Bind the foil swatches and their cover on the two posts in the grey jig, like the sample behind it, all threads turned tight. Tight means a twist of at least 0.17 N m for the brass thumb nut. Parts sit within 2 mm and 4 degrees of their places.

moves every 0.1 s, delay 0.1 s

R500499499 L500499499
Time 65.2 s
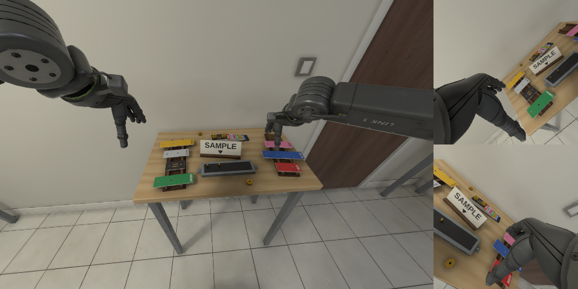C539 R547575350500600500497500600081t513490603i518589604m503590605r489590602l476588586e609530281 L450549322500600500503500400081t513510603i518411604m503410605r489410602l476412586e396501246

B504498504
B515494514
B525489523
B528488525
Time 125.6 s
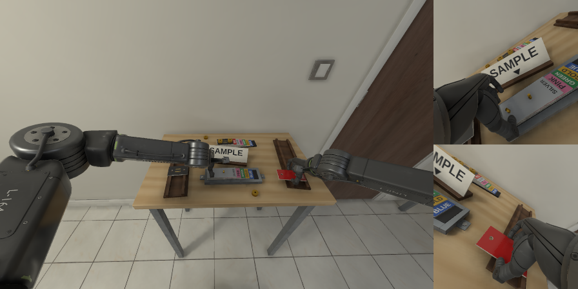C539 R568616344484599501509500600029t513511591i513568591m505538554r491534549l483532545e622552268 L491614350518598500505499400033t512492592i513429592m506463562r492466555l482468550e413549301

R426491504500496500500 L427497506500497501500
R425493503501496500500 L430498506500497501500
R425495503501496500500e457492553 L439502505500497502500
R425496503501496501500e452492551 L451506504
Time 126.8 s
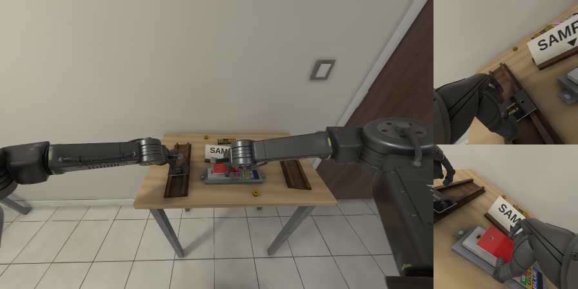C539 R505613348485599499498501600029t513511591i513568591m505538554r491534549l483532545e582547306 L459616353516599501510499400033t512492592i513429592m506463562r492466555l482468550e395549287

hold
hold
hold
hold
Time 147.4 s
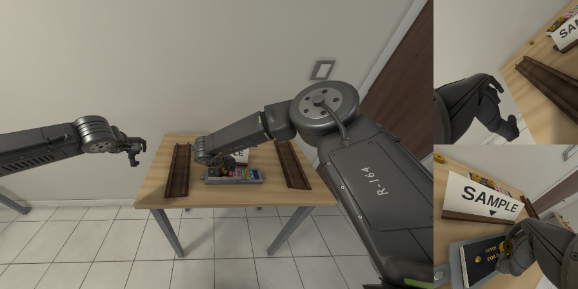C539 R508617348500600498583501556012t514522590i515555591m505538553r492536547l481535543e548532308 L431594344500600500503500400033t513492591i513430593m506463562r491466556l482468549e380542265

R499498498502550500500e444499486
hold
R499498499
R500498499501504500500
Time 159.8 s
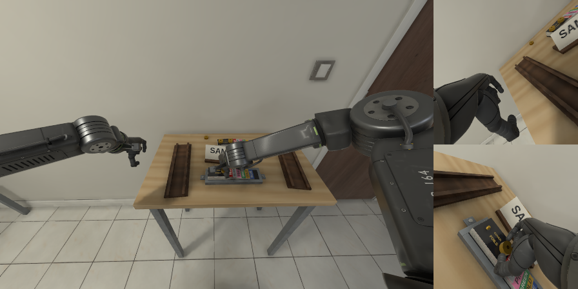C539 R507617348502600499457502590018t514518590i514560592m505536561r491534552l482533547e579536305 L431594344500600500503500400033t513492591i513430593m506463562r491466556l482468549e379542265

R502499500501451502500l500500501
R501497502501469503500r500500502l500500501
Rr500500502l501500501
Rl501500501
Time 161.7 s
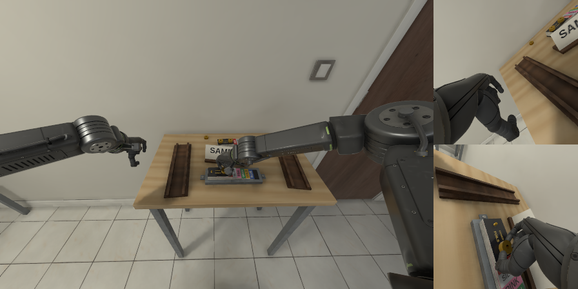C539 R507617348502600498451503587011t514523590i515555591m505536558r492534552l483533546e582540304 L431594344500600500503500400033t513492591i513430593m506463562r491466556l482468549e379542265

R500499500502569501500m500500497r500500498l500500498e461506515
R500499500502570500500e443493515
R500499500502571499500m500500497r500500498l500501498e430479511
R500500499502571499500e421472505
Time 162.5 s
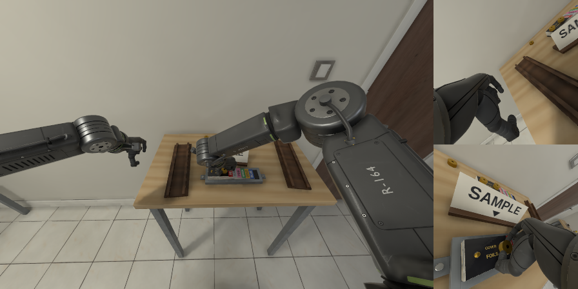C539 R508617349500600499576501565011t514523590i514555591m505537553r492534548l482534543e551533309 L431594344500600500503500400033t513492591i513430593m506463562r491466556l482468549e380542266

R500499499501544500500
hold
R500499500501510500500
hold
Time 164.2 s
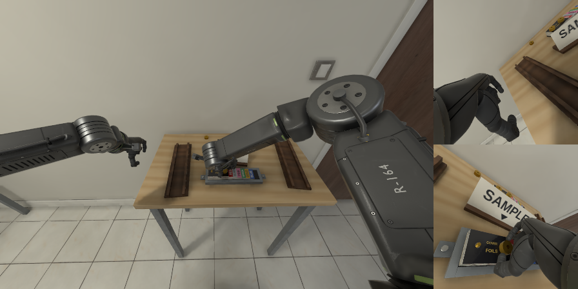C539 R507618349501600499531501595018t514518590i514560591m505537554r492534548l482534544e563532308 L431594344500600500503500400033t513492591i513430593m506463562r491466556l482468549e380542265

R501498498500431501500r500500505e561518490
R502499498501432501500m500500504l500500501e552518489
R502499499501436501500m500500503r500499503e541517490
R502500500501441502500
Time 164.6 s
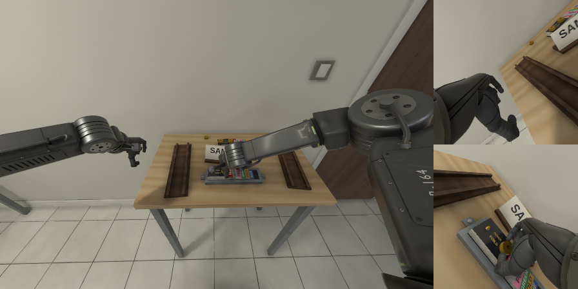C539 R507617348501600498468502595017t514519590i514560591m505537560r492534553l482533546e576535305 L431594344500600500503500400033t513492591i513430593m506463562r491466556l482468549e379542265

R502499501501457502500l501500501
R501498502l501500503
R500497502501489502500l501499502
Rl500500502
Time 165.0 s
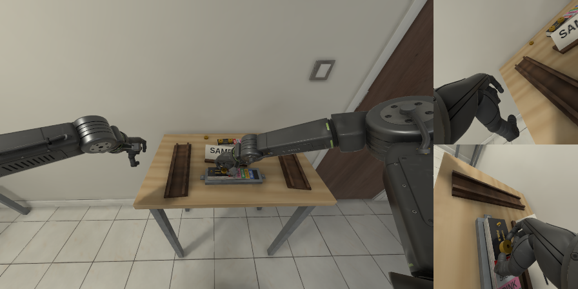C539 R507617348501600500424501565017t514519590i514560591m505537562r492533555l482533549e583536303 L431594344500600500503500400033t513492591i513430593m506463562r491466556l482468549e379542265

hold
R501500499
hold
hold
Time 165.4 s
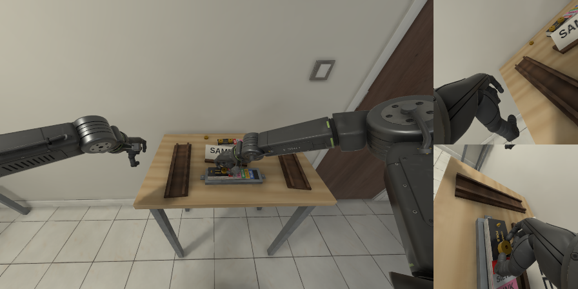C539 R507617349500600500423500564017t514519590i514560591m505537562r492533555l482533550e583536303 L431594344500600500503500400033t513492591i513430593m506463562r491466556l482468549e379542265

hold
R501499498t501505500i500495500
hold
R501499498i500495500
Rt500499500i500500499
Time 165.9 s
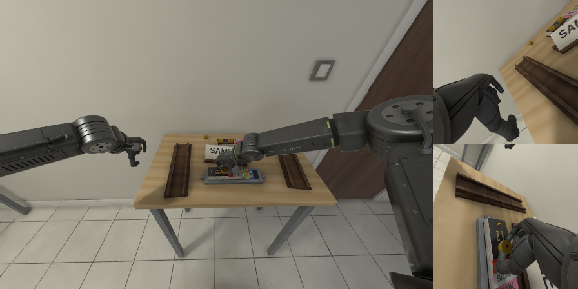C539 R507617349500600500423500564012t514522590i514556592m505537562r492533555l482533550e583536303 L431594344500600500503500400033t513492591i513430593m506463562r491466556l482468549e379542265

Rt500501499i501497498m500500499r500501499l500500499
R500500498500503500500t500504498i501495497m500500497r500500497l500500498
R501500497500518499500t501505498l501500498e503513502
R501500498500535499500t501506498i501494498m500500497l501500498
R501499499501552500500m500500497r500500498l501500498
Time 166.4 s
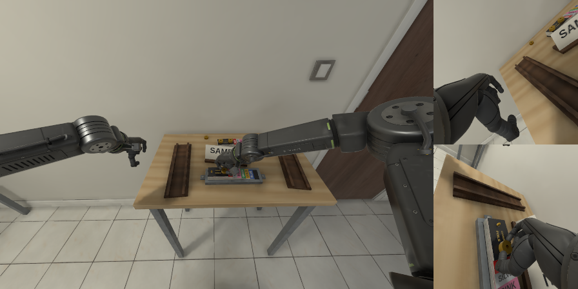C539 R507618348501600499432502573011t514523589i515556590m505537559r492533553l483533548e584539303 L431594344500600500503500400033t513492591i513430593m506463562r491466556l482468549e379542265

R501499500502562501500r500500498
R500499500502568501500t501505499m500500497r500500498l500500498e468509514
R500499500502570501500r500500498l500500498e451500516
R500499500502571500500m500500498r500500498e435485514
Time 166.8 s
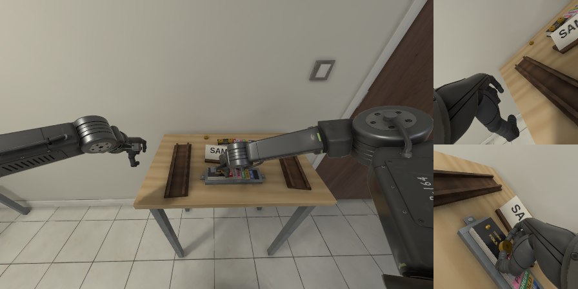C539 R507617348500600498483502599011t514523590i515556591m505537556r492533551l483533546e580542306 L431594344500600500503500400033t513492591i513430593m506463562r491466556l482468549e379542265

R500499499502571499500m500500498r500501498l500500498e423471508
R501499499501571498500e417468502
R501499499501571498500e417473496
R501499499501571498500m500501498r499501499l500501499e424487494
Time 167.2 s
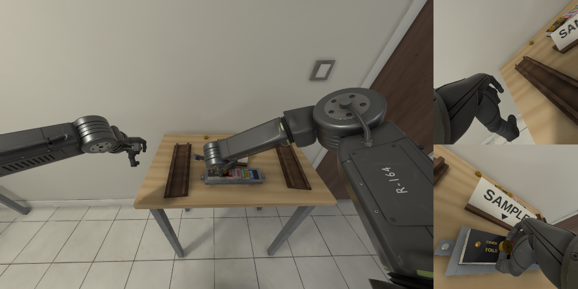C539 R507618348500600498562502578011t514523590i515556591m505537554r492534548l482533544e554533309 L431594344500600500503500400033t513492591i513430593m506463562r491466556l482468549e380542265

R501499499501570498500e427494490
R501498499501556499500e442498490
R500498499501536500500
hold
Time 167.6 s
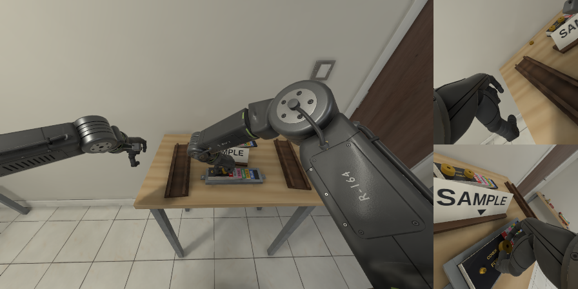C539 R508618348500600499596500526011t514523590i515556591m505538552r491535548l482534543e536531306 L431594344500600500503500400033t513492591i513430593m506463562r491466556l482468549e380542265

R500498499501506500500r500501499l500501499
Rt501503499i500496499
Rt501502499i500498500m500500501r500501500l500500501
Rt501501499m500500502r500500501
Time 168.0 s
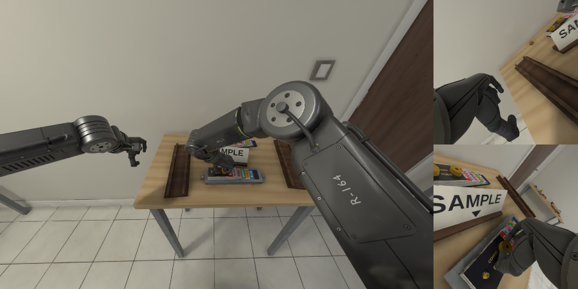C539 R507617348500600500598500521011t514523590i515556591m505538552r491536547l482535543e534531305 L431594344500600500503500400033t513492591i513430593m506463562r491466556l482468549e380542265

R501500499500499500500t500501500i500499500m500500501l500500501
R501500499500496500500t500499500i500500499m500500499r500500499l500500499
R501500499500482500500i500501499r500500499e515501504
R501500499500463500500t500498500e533500507
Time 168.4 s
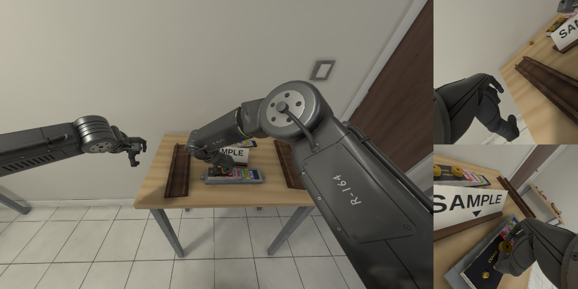C539 R508617348500600500597500523013t514522590i514557591m505538553r492536547l481535543e534531305 L431594344500600500503500400033t513492591i513430593m506463562r491466556l482468549e380542265

R501499499500446501500t500497500i500502500
R501499499500437501500t499497500i500502500e547489502
R500499498500433501500t499497500e558499503
R499499497500431501500e571514504
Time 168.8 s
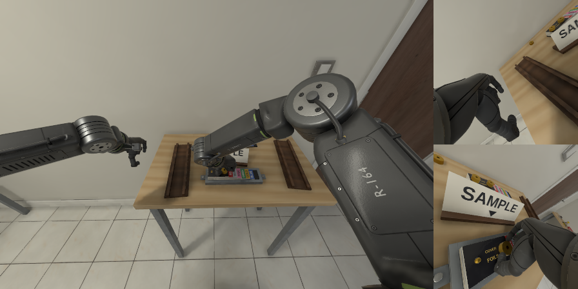C539 R508618349501600499565500576017t513519590i514559591m505538552r492536547l481534543e548528307 L431594344500600500503500400033t513492591i513430593m506463562r491466556l482468549e380542265

R500499498500431501500m500499503r500499502l501499502
R501498499500431501500t501500500i500501500m500499505r500499505e573519496
R501498499501431501500m500500506r500499505l501499505e566519492
R501498498501431501500m500500505e560522490
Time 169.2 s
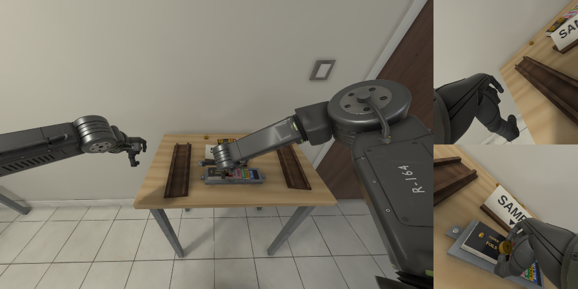C539 R507617348501600498506501600018t513518590i514560591m505537556r492534550l482533544e565532307 L431594344500600500503500400033t513492591i513430593m506463562r491466556l482468549e380542265

R502499499501433501500m500500505e550520489
R502500499500436501500i499500500r500500502e535511490
R502499500501446502500l500500501
R501498501501464502500m500500501l500500501
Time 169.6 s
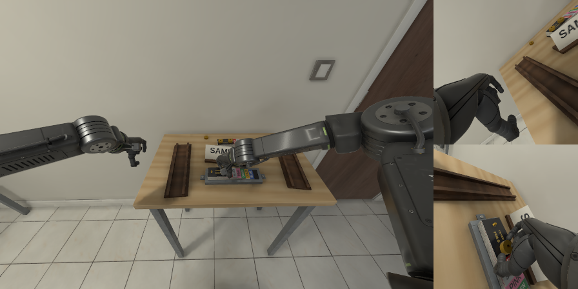C539 R507618348502600498434503575018t514518590i514560591m505537562r492534553l482533548e582537304 L431594344500600500503500400033t513492591i513430593m506463562r491466556l482468549e379542265

Rr500500502l500500501
Rl500500501
Rl500500501
hold
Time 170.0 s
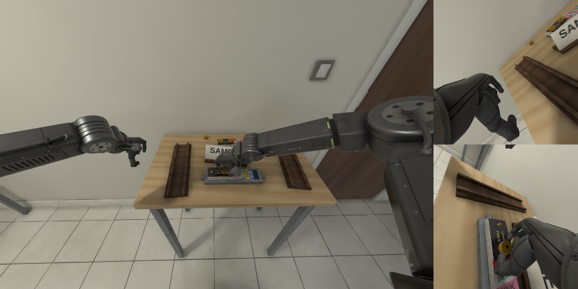C539 R507617348501600500423501564018t514518590i514560591m505537562r492534555l482533549e583537303 L431594344500600500503500400033t513492591i513430593m506463562r491466556l482468549e380542265

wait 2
R501500499t500504500i500496500
R501500500t500505500
Ri500496500
Ri500496500
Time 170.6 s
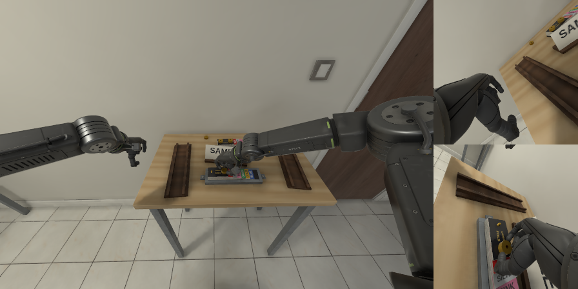C539 R507617348501600500423501564014t514521590i514558591m505537562r492534555l482533550e583537303 L431594344500600500503500400033t513492591i513430593m506463562r491466556l482468549e380542265

Rt500500499i500499500
R500500499500503500500t500502499i501497499m500500498r500500498l500500498
R500501498500518500500i501497498m500500497l501500498e504511501
R501500498500535500500t500505499i501495498r500500498
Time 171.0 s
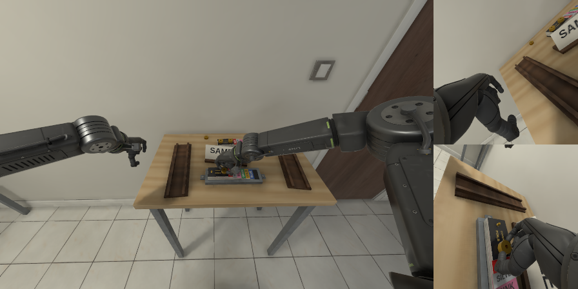C539 R507617349501600500424501565012t514521590i515556591m505537561r492534554l482533549e583537303 L431594344500600500503500400033t513492591i513430593m506463562r491466556l482468549e380542265

R501500499501552500500t500505499m500500497r500500498l501501498
R501499500502562500500t501505499i500494499r500500498
R500498500502568500500t502506498i501493498m500500497r500500498l500500498e465509515
R500498500502570500500r500500498l500500498e452501516
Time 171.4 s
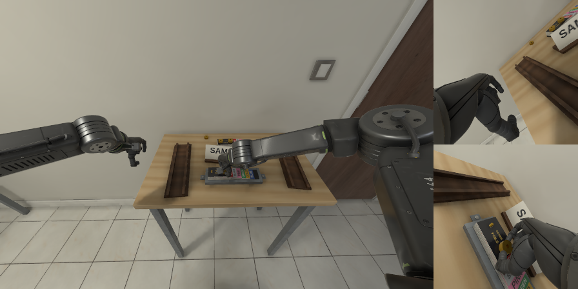C539 R507618348501600498474502597011t514522590i515555591m505537557r492534552l483534546e579542306 L431594344500600500503500400033t513492591i513430593m506463562r491466556l482468549e379542265

R500499499502571500500t501506498m500500497r500500498e437484513
R500499499502571499500r500500498l500500498e426476509
R500499499502571499500m500500498r500500498e419470502
R501499499502571498500e419475497
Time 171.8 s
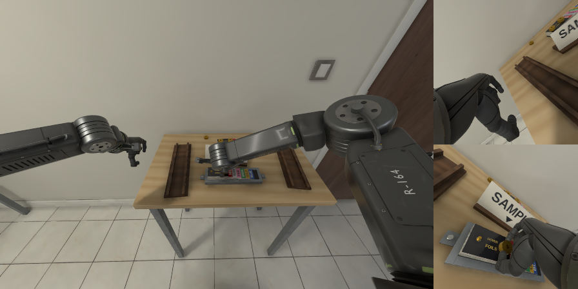C539 R507618349500600498539502592011t514523590i515555591m505537555r492534550l482534544e566538309 L431594344500600500503500400033t513492591i513430593m506463562r491466556l482468549e379542265

R501499499501571498500e423484493
R501499499501571498500m500501499r500501499l500501499e425491489
R500498499501556499500e440496489
R499498499501536500500
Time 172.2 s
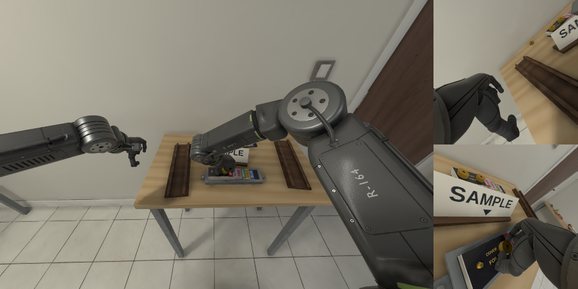C539 R508618349501600499591500541011t514523590i515555591m505537553r492535548l482534543e543532308 L431594344500600500503500400033t513492591i513430593m506463562r491466556l482468549e380542265

hold
Ri500494498r499501499l500501500
Rt501504498
Rt501502499i500497499
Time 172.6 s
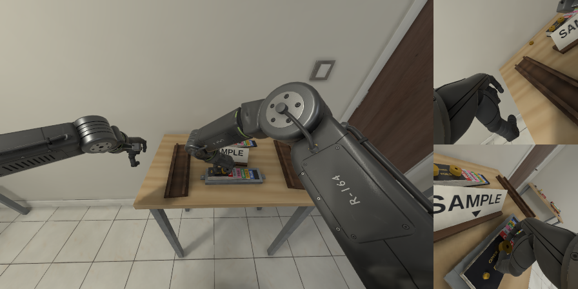C539 R507618348500600500598500520011t514523590i514555592m505538553r491536547l482535543e534531305 L431594344500600500503500400033t513492591i513430593m506463562r491466556l482468549e380542265

Rt501501499m500500501r500500501l500499501
R501499499500498500500t500501500i500499500r500500501
R501499499500496500500t500499500i500499500m500500499r501500500l500500499
R501500499500482500500i500501500m500500499r500500499l500501499e515500503
R501500499500463500500t500498500i500501500e533501507
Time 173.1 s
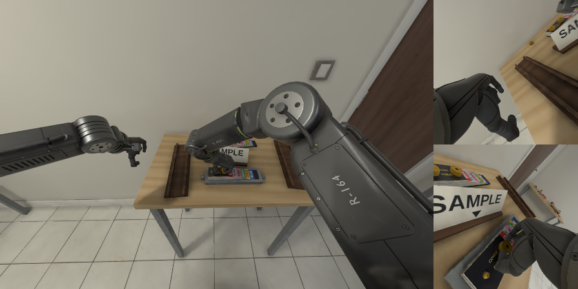C539 R507617349500600500597500523013t514522591i514556592m505538553r492536548l481535543e534531305 L431594344500600500503500400033t513492591i513430593m506463562r491466556l482468549e380542265

R501500499500446500500t500497500i500502499
R501499499500436501500t499496501i499503500e547488502
R500499498500432501500t499497500e558497503
R499499497500431501500i500501500e571512504
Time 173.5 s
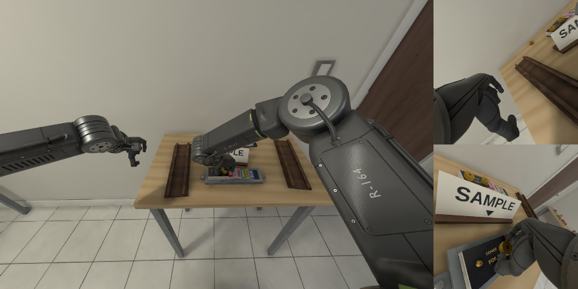C539 R508618349501600499572500570017t514519591i514559592m505538553r491535547l481536542e548528307 L431594344500600500503500400033t513492591i513430593m506463562r491466556l482468549e380542265

R500499498500431501500t500500499m500499504r500500503l501499503
R501499499500431501500m500500505r500499503l501498504e574519496
R501498499500431501500m500500506r500499506l501497504e567519492
R501498499500431501500i500501500m500500505l500499504e560521490
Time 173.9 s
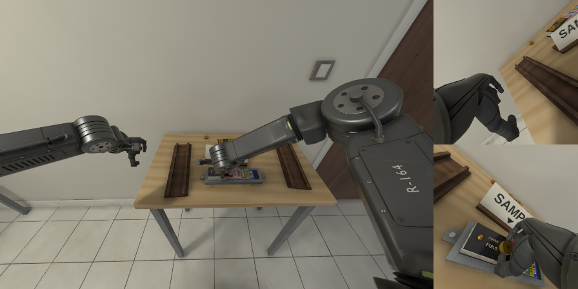C539 R507618349501600499506501600018t513518590i514560592m505537557r491535550l482534545e570533307 L431594344500600500503500400033t513492591i513430593m506463562r491466556l482468549e380542265

R502499499501433501500m500499504r500499504e550519489
R502500499501436501500m500499503l500500502e534510490
R502499500501446502500
R502498502501464502500m500500501r500500501l501500501
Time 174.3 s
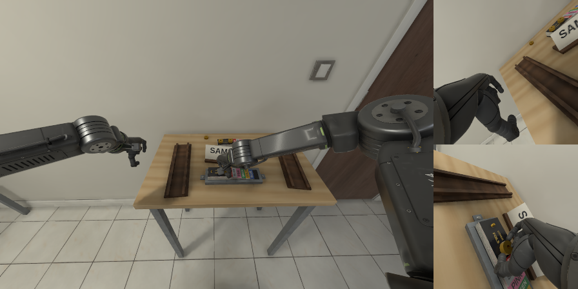C539 R507618348502600498446502584018t513518590i514561592m505536561r492534554l482533549e581537304 L431594344500600500503500400033t513492591i513430593m506463562r491466556l482468549e379542265

hold
hold
hold
R501500499500499501500
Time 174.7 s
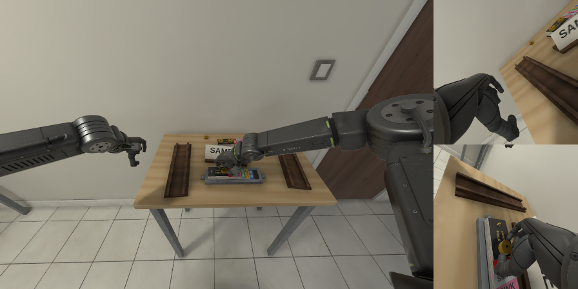C539 R507617349501600500423501564018t513518590i514561592m505536562r492534555l482533550e582536303 L431594344500600500503500400033t513492591i513430593m506463562r491466556l482468549e380542265

hold
hold
hold
hold
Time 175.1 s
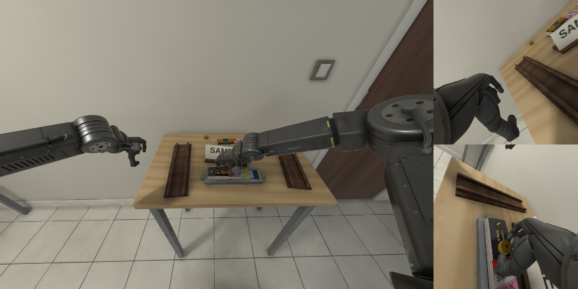C539 R507617349500600500422500563018t513518590i514561592m505536562r492534555l482533550e583536303 L431594344500600500503500400033t513492591i513430593m506463562r491466556l482468549e379542265

R500499498t501504500i500495500
Rt501505500
Ri501495500
Ri500497500
Rt500499500i500498499
Rt500502499i501496498m500500498r500500498l500500499
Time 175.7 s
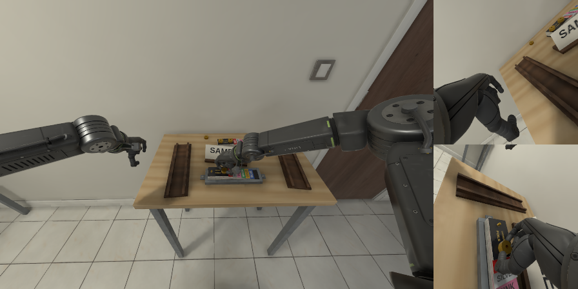C539 R507617349500600500422500563013t514521590i514556592m505536562r492534555l482533550e583536303 L431594344500600500503500400033t513492591i513430593m506463562r491466556l482468549e379542265

Rt500504498i501494497m500500497l500500498
Ri501495498r500500497
Rt501506498i501494498m500500497l501500498
Ri501493498m500500497r500500498l501500498
R500500498500506499500t501506498r500500498e499505502
R500500498500522499500m500500497r500500498l500500498e504513502
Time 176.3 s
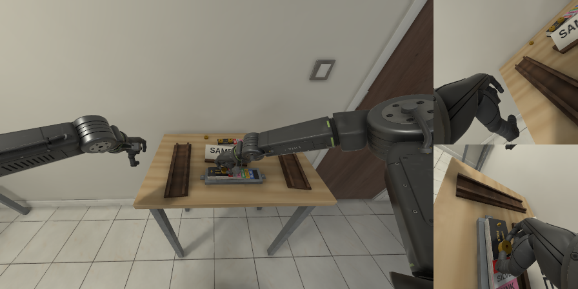C539 R507617349500600500423500564011t514522590i515555592m505536557r492534552l483533546e583536303 L431594344500600500503500400033t513492591i513430593m506463562r491466556l482468549e379542265

R500500498500540500500r500500498l500500498
R500500499501555500500m500500498r500500498
R500500500502564501500
R500499500502569500500m500501498r500501498l500501499e463507515
